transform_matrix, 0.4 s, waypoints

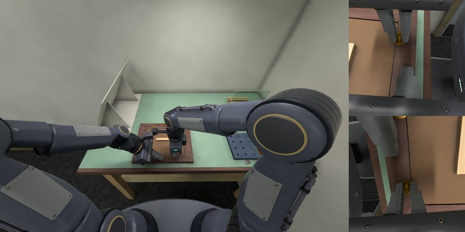R 349 -5 903, -8 0 -100, 100 1 -8, 11. L 330 65 895, 1 -65 -76, -100 -1 0, 0. Base. Head 0 46. Camera 52 1 1459, 70 0 -72, 0 -100 0
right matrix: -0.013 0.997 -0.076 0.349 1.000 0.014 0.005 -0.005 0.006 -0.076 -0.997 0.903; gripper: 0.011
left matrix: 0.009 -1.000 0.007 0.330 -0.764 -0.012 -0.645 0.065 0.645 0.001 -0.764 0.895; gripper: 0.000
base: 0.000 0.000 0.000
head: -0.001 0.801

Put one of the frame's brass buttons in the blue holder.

right matrix: -0.013 1.000 0.001 0.349 1.000 0.013 0.005 -0.029 0.005 0.001 -1.000 0.928; gripper: 0.000
left matrix: 0.010 -1.000 0.007 0.330 -0.770 -0.012 -0.638 0.067 0.638 0.001 -0.770 0.901
head: 0.002 0.800
